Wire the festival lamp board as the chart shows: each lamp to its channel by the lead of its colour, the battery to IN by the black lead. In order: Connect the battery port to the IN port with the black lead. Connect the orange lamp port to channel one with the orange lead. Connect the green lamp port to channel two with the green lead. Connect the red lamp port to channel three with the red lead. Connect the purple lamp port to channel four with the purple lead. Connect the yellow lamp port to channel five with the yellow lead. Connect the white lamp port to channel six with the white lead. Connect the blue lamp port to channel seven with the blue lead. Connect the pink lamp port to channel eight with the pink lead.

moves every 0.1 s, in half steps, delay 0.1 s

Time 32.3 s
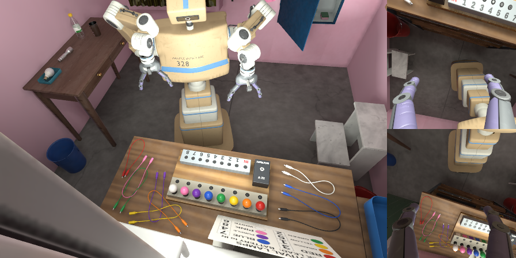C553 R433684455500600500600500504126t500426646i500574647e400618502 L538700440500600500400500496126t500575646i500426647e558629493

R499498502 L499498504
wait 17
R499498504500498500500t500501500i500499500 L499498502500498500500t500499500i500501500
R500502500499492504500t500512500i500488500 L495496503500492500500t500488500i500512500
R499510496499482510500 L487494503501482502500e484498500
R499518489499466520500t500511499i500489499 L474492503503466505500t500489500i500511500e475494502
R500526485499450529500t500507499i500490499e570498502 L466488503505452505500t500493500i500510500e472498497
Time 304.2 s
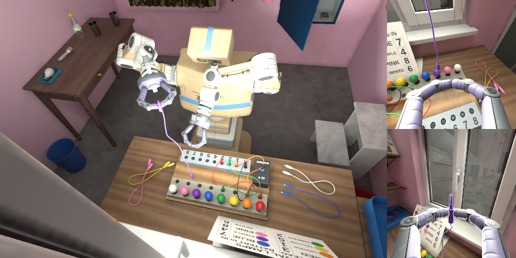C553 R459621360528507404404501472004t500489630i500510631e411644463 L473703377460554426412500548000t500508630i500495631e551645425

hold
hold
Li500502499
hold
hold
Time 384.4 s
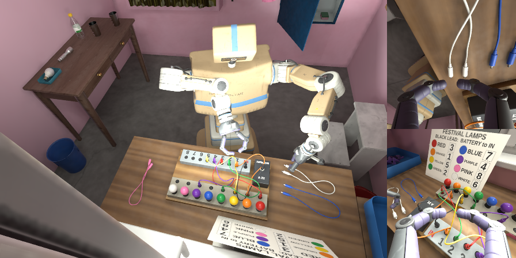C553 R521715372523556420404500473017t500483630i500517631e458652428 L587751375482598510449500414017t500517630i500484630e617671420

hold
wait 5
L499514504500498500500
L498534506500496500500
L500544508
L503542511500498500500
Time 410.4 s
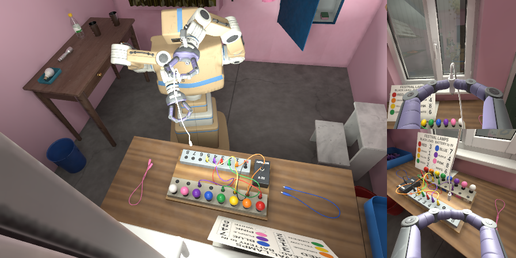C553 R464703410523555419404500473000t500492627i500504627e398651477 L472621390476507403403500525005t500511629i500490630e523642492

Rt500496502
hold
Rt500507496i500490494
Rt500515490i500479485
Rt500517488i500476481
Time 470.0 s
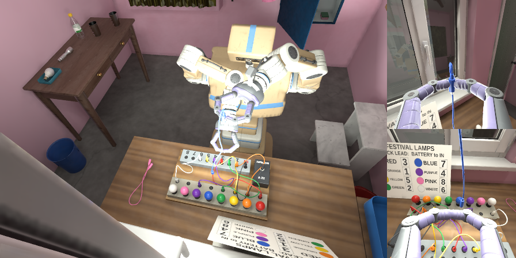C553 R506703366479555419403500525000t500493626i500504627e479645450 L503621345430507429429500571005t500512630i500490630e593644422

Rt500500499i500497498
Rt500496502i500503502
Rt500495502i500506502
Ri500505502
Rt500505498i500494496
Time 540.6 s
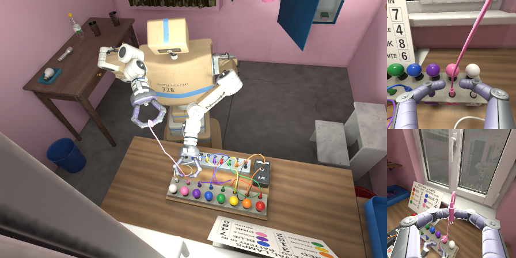C553 R446648365528530409404501471005t500489629i500511629e389646464 L465729357484550415402500519022t500520631i500482630e521671445

L508438548
L508458546
L507474537
L503490519502500499500
hold
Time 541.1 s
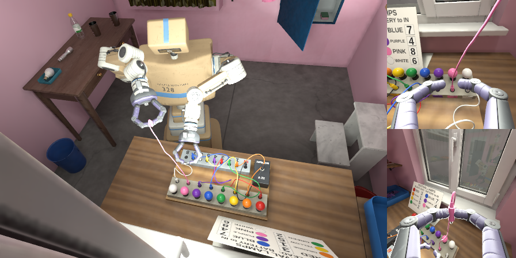C553 R446648365529530409404501471005t500489629i500511629e389646464 L467718366484550415402500519021t500519630i500482630e524664448

L499498502
hold
hold
L515494506500498500500
L534490511t500497498i500505498
L563484521500496500500t500498500i500502501
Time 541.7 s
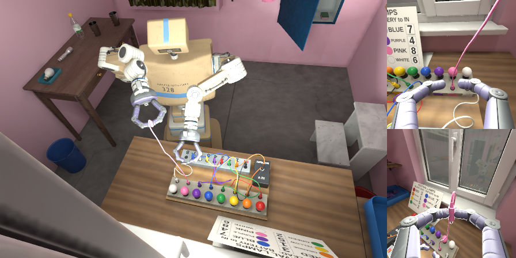C553 R446648365528530409404501471005t500489629i500511629e389646464 L468718366484551415402500518021t500519630i500482630e525663449

R503500503 L586480527502494501500t500496498i500507497
R509508505500498500500 L610474531502492501500t500501501i500499501
R521520506500496500500 L619474534502490501500t500500501e592484541
R541542509500492500500 L627472536502490499500t500501501e596486551
R563564511500490500500 L625472537504490499500
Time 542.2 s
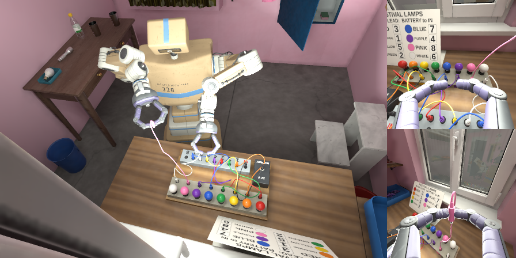C553 R449652365530530409405501469005t500489629i500511629e389648462 L494712374489551415401500512016t500517630i500485630e550658459

R579580513500486500500 L623474537504490499500
R588592513500484500500 L627474536504490499500
R591596514500482500500t500516488i500474481 L627472536502490499500
R589594516501484498500 L623472535502490499500
R589596516501484498500 L613472534502490501500
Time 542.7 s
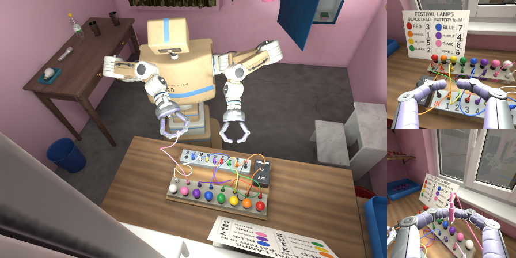C553 R469671367540530413409501458005t500489629i500511629e393654456 L523707381495553415400500505016t500517630i500484630e569661472

R583596516500484500500 L599476531502492501500
R564600515500486500500 L573482522502494499500
R541608515500490500500 L546486514
R510614517499494498500 L521492508
R482614522497500497500 L505494503500498500500
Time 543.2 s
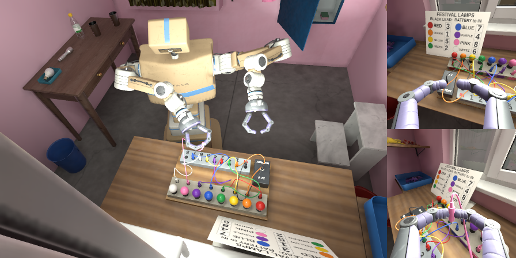C553 R488698371550530419415501448005t500489629i500510629e402666449 L546702387500554416400500500017t500517630i500484630e583669484

R454606533493508496500
R434588546489516495500
R416570560485524494500
R408556564484528491500
R421550555480526490500
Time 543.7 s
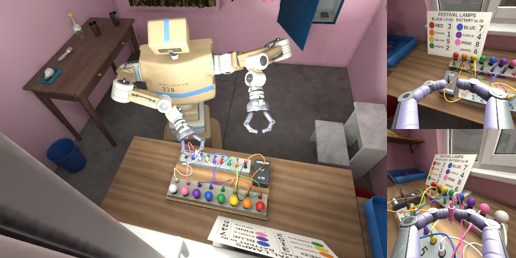C553 R474725382541521411409501458005t500489629i500511629e394680441 L547702388501554416400500499017t500517630i500484630e583669485

R441552544477520492500
R464552528479514492500
R480548513481510493500
R492536506485506496500
R497520503490502497500
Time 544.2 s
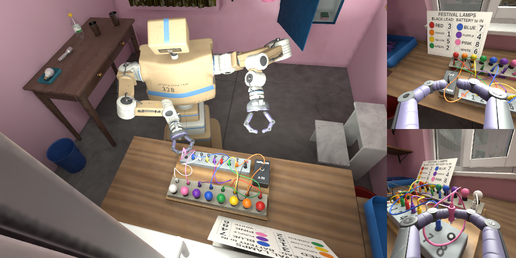C553 R463737390531503405405502469005t500489629i500511629e397700438 L547702387501554416400500499017t500517630i500484630e583669485

R498508501 L497496503
hold
hold
hold
hold
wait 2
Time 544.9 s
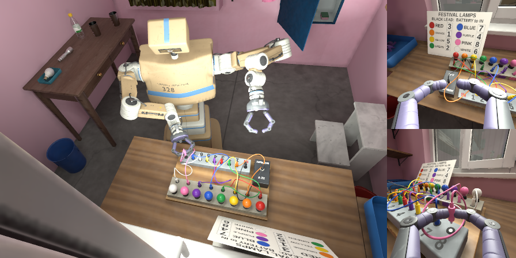C553 R463740390530500405405502470005t500489629i500511629e398700438 L547702388501554416400500499017t500517630i500484630e583669485

L497496503
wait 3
R497498503
R497502503
R499506504
R501508504
R499508504
R499508504t500517488i500473480
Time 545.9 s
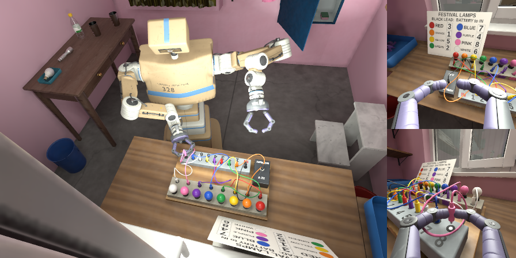C553 R463741390530500405405502470005t500489629i500511629e399701439 L547702388501554416400500499017t500517630i500484630e583669485

R499508504
R499508504
R498508501
R498508501
R497508503
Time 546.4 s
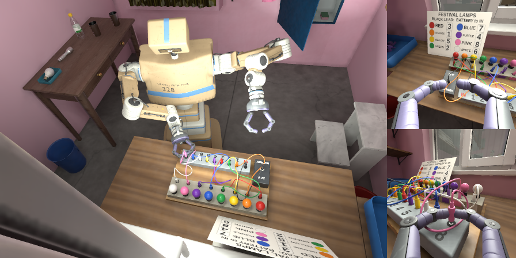C553 R463744390530500405405502470004t500489629i500510629e401701439 L547702388501554416400500499017t500517630i500484630e583669485

R497512503
R498514501
R498516501
R497518503
R497520503
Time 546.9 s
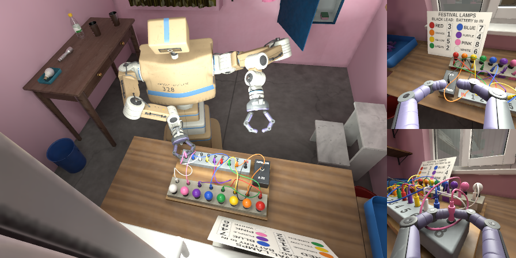C553 R463746390530500405405502470004t500489629i500510629e402702439 L547702388501554416400500499017t500517630i500484630e583669484

R497518503
R497496503500500500500
hold
hold
hold
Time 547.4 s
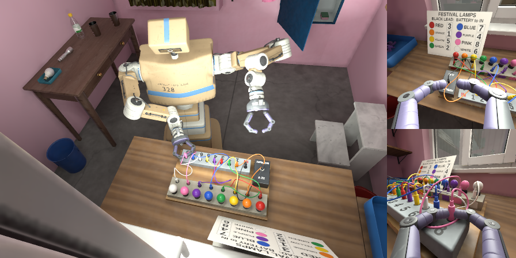C553 R463746390530500405405502470004t500489629i500510629e402702439 L547702387501554416400500499017t500517630i500484630e583669484

hold
hold
R497500503
R497504503
hold
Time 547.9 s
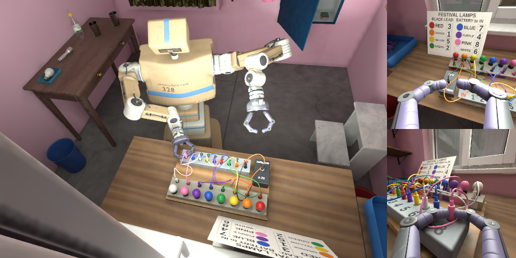C553 R463747390530499405405502470004t500489629i500510629e402702439 L547702388501554416400500499017t500517630i500484630e583669485

R497502503501500502500
hold
hold
R498496501500500500500
hold
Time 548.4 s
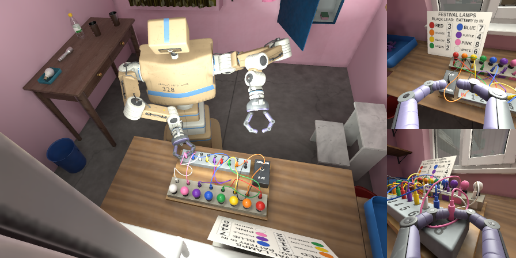C553 R463747390530500405405502470004t500489629i500510629e402702439 L547702388501554416400500499017t500517630i500484630e583669485

hold
R497498503
R497496503
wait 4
Rt500515490i500476483
Rt500506496i500489493
Rt500495501i500503500
Rt500493502i500508501
Rt500493501i500509501
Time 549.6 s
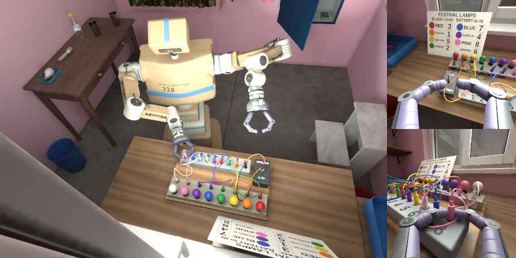C553 R463746390530500405405502470006t500487629i500511630e402702439 L547702388501554416400500499017t500517630i500484630e583669485

Rt500494501
Rt500496500i500503500
hold
R499498504i500499500
R499500504
